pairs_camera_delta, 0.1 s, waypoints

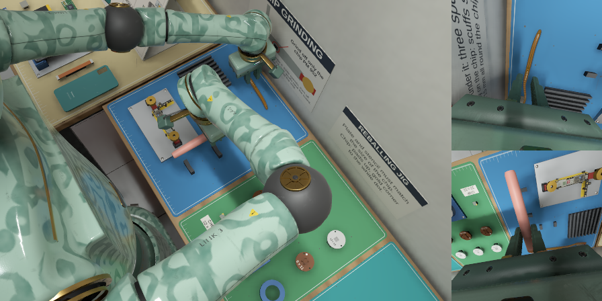R -37 -39 927, 2 33 94, -54 -79 29, 19. L 71 -201 1104, 5 32 95, -88 46 -11, 19. Base. Camera 990, 3 -37 -93

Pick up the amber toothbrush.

R: position x=-1 y=+0 z=+0 rotation rx=-0.1 ry=-0.1 rz=+0.4 grip=-18 | L: position x=+2 y=+6 z=+20 rotation rx=+0.0 ry=-0.2 rz=+0.3 grip=+1 | base forward=+0 left=+0 turn_left=+0.0
